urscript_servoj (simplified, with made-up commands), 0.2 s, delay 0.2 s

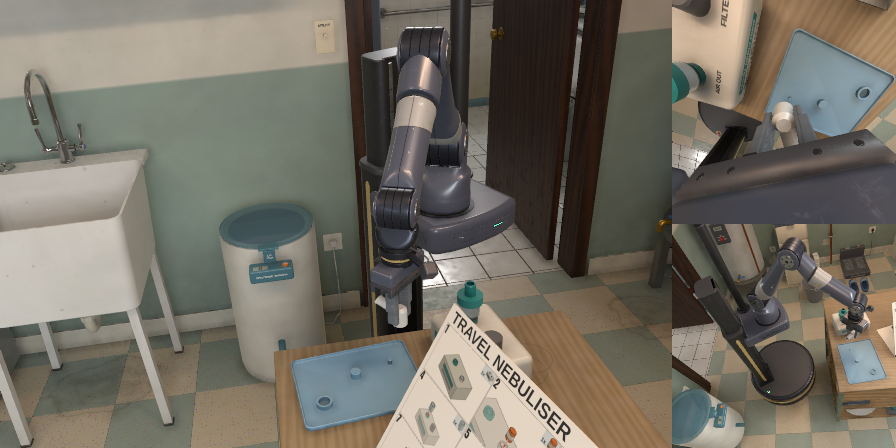R joints 48 46 76 0 58 111, 401 -381 131, -1 0 -100, 35 -94 0, 29. Torso joints 530. Base. Camera 1190 -926 834, -78 42 -47, 51 86 -7
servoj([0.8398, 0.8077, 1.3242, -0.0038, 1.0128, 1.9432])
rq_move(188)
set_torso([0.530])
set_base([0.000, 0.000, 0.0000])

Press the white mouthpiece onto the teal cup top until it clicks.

servoj([0.7060, 0.6521, 1.4396, -0.0053, 1.0566, 1.5541])
rq_move(238)
set_base([0.000, 0.000, 0.0004])
